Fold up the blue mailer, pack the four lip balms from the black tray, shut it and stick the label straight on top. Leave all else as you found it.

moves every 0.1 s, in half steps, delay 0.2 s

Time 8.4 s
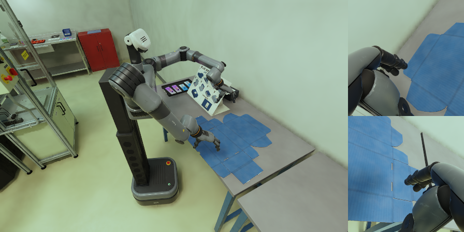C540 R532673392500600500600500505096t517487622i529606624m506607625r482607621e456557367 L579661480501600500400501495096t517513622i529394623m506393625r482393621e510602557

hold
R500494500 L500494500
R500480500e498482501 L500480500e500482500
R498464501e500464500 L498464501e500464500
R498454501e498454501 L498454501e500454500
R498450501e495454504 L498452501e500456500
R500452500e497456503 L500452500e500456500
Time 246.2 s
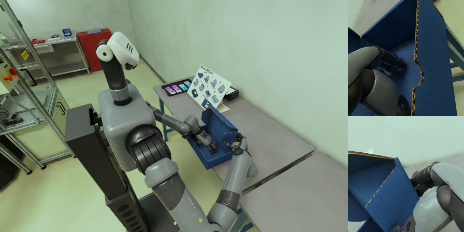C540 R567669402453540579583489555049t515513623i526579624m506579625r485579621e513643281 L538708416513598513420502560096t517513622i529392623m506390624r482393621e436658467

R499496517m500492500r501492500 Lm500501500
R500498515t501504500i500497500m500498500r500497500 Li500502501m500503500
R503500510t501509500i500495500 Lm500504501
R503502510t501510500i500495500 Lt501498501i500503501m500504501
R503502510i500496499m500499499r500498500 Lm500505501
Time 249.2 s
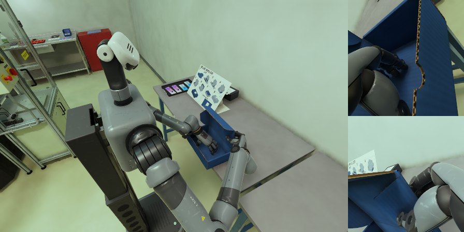C540 R567668404453539579583489555010t516534622i525562624m506560624r486559621e515642282 L539708416513598512420503560096t517510622i529398624m506398625r482393621e436658467

R503506482t501492501i501506500m500508500r499510499
R503506482t501493501i500504501m500506500 Lt500498500m500497499
R517504464t501488501i501509501m500511500r499509500 Li499511502
R531502435t500491501m500504501r500504500
R540494414t500492500i501508500m500505501r499506500
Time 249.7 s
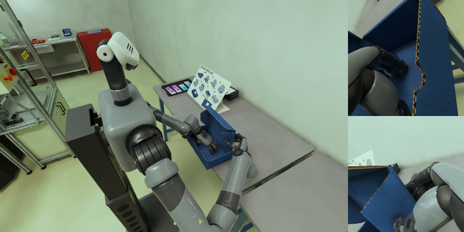C540 R568669399453539579583489555031t517523623i526571624m506570624r485570621e513643280 L539708416513598512420503560096t517510622i529398625m506394625r482393621e436658467

R540486407t500492500i501508500m500507501r499509500
R527488434501500502500t500492500i501507500m500510500r499511500
R511494474
hold
hold
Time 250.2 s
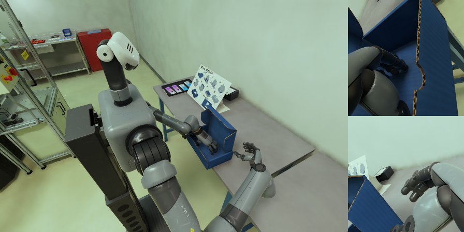C540 R576667379453539579583490554057t517510623i527584625m506583625r484583621e507642275 L539708415513598512420503560096t517509622i529398625m506393624r482393621e436658467

hold
hold
Re503494497
R499500504
R499500504
Lt501498500
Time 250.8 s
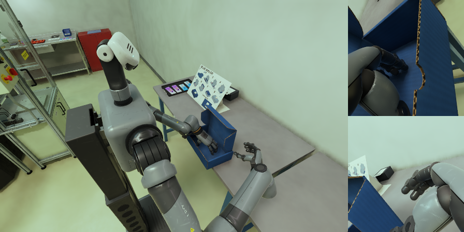C540 R576666379453539579583490554060t517508623i527584625m506585625r484585621e507641275 L539708415512598512420503560096t517509622i529398625m506393624r482393621e436658467

hold
hold
Lt501498501
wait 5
Lt501499500
hold
hold
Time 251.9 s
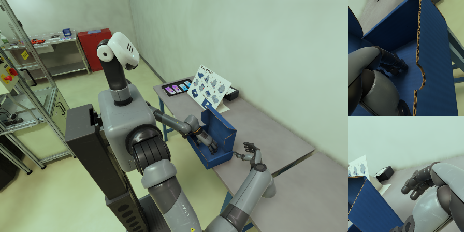C540 R576666380453539579583490554060t517508623i527584625m506585625r484585621e507641275 L539708416512598513420502560096t517509622i529398624m506393624r482393621e436658467

Lt501499500
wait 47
Lt502499500
hold
hold
hold
hold
hold
hold
hold
hold
hold
Lt501499500
hold
hold
hold
hold
hold
hold
hold
hold
hold
hold
hold
hold
Lt500499500
Lt500499500
Lt500499501
hold
hold
hold
